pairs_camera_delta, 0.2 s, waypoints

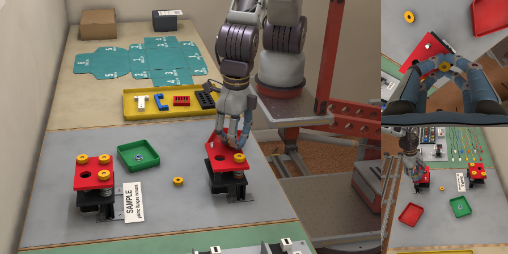R 104 34 1120, 0 86 50, 59 -41 70, 0, tips 19 -5 146, 18 7 146, -18 5 146, -18 -7 146. Camera 1502, 0 -87 -50

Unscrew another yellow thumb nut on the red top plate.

position x=+0 y=+0 z=+0 rotation rx=+0.0 ry=-1.3 rz=-0.6 grip=+13 thumb thumb_x=-1 thumb_y=-8 thumb_z=+1 index index_x=+0 index_y=+8 index_z=+1 middle middle_x=+0 middle_y=+9 middle_z=+0 ring ring_x=+0 ring_y=-7 ring_z=+0
